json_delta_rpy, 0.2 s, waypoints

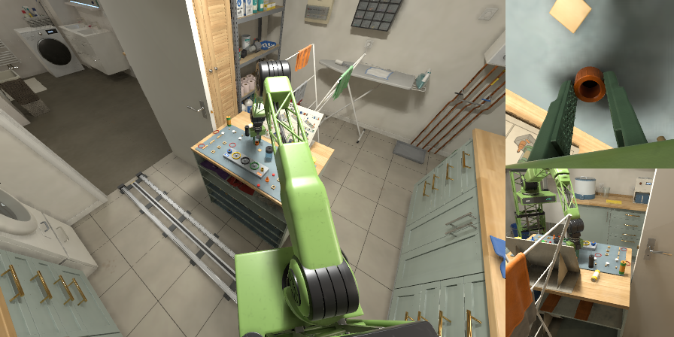R 1008 14 862, 0 0 -100, -17 99 0, 31. Base. Head -8 50. Camera 16 184 1759, 64 -9 -77, -14 -99 0

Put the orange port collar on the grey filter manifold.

{"arm": {"position": {"x": -0.1, "y": -0.1, "z": 0.0}, "rotation": {"roll": 0.1, "pitch": 0.4, "yaw": -0.7}, "grip": 0.00}, "base": {"forward": 0.0, "left": 0.1, "turn_left": 0.0}, "head": {"pan": 0.1, "tilt": 0.0}}
